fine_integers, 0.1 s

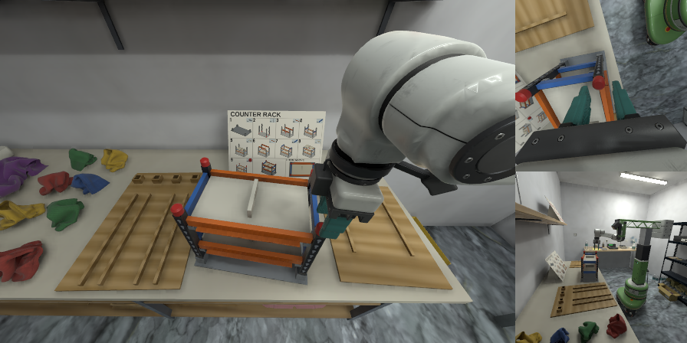R 696 72 314, 0 0 -100, -99 15 0, 38. Base. Head 0 43. Camera 525 195 590, 73 0 -68, 0 -100 0
69594,7152,31412,-20427,23796,6,3790,0,0,0,15,7499

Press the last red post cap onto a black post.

67415,8248,35777,-20455,23789,-5,5990,-1,0,1,2,7498
